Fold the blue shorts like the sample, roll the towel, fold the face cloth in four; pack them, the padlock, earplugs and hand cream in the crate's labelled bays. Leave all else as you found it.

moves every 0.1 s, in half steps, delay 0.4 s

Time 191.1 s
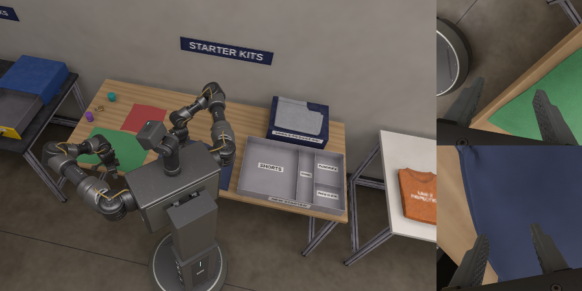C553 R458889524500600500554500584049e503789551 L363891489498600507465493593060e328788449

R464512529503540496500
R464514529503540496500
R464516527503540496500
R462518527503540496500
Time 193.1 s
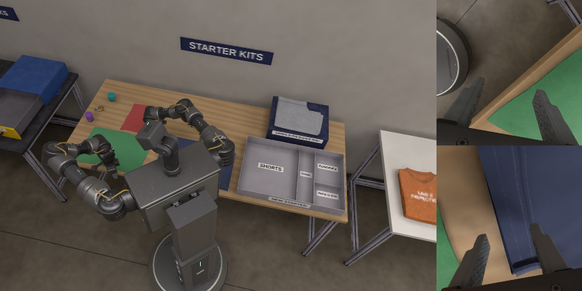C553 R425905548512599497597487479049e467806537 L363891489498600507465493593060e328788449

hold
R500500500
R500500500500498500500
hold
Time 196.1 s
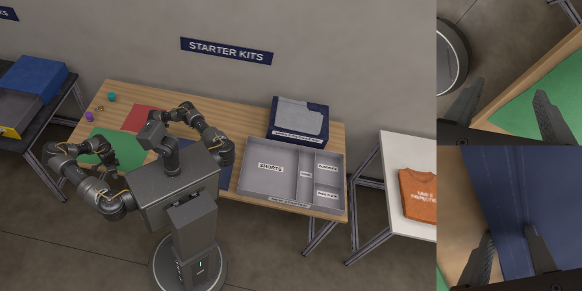C553 R427913548511599498597489480037e469811536 L363891488498600507465493593060e328788449

R508504499
R506506499500500500493
R508504499
R508504499500500500494
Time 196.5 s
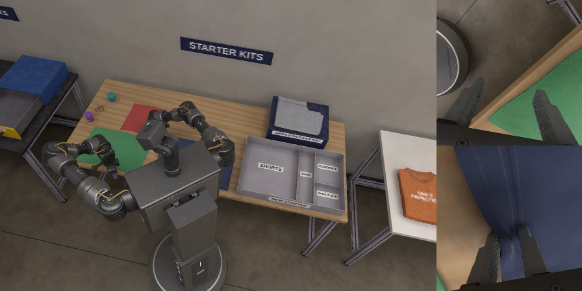C553 R428913547511599498597488480024e470811537 L363891488498600507465493593060e328788449

R508506499500500500494
R508506499500500500495
R506504499498500500495
R504504499498500500495
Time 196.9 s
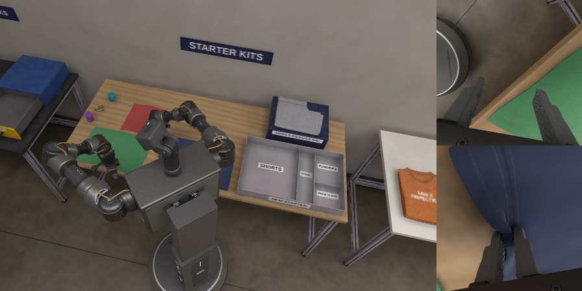C553 R430912547511599498597488480013e472811538 L363891488498600507465493593060e328788449

hold
hold
hold
R487500504
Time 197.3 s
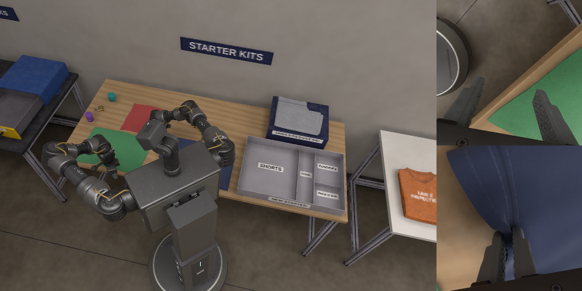C553 R431912547511599498597489480010e473811538 L363891488498600507465493593060e328788449

R471496506500502498500
R460492509
R458490509
R458486509
R457484508
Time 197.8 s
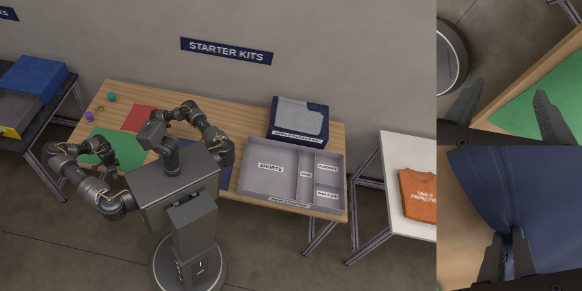C553 R429912547511599497597488480010e470811537 L363891489498600507465493593060e328788449

R458484509
R465482507
R490462503
R512438498502500502500e544446546
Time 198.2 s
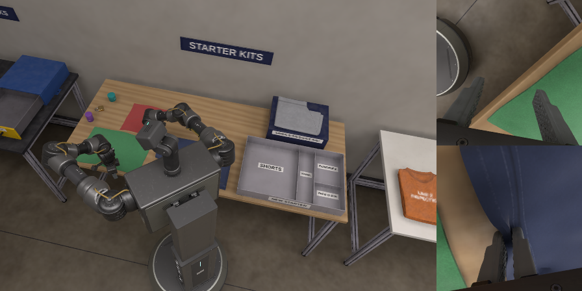C553 R421910549512599497597487479010e460810531 L363891489498600507465493593060e328788449

R531426496501500504500e566430563
R537428493499500506500e567426555
R543432492499500506500e568432549
R546436488499500506500e573442544
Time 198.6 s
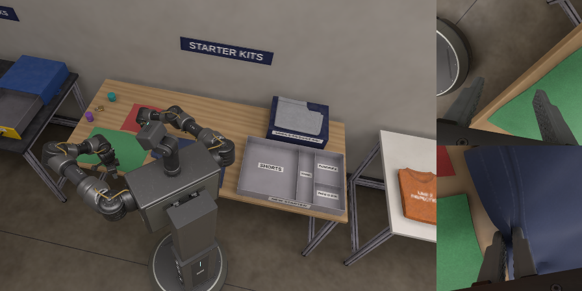C553 R415905550512599498597487480010e456809528 L363891489498600507465493593060e328788449

R552442487499500506500e582452537
R558444488501502506500e580450535
R564450488501502506500e577444526
R567454485501500506500e580450523
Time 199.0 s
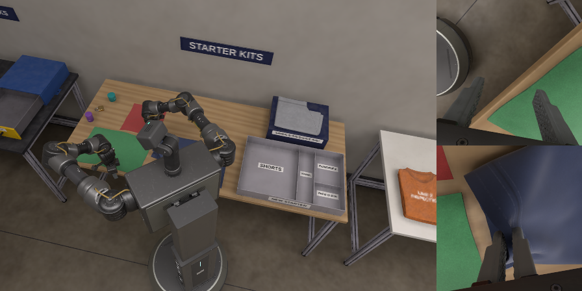C553 R423890549508600499598492480009e473792542 L363891489498600507465493593060e328788449

R567458485499500508500
R569462483499500508500
R573468484501500508500
R571470485501500508500
